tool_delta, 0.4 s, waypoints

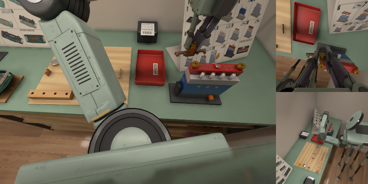R 176 230 308, 0 100 0, 99 0 15, 19. Base. Head -8 61. Camera 449, 0 88 48, 100 0 0

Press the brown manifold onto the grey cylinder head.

R466571494499500523481 B499501500
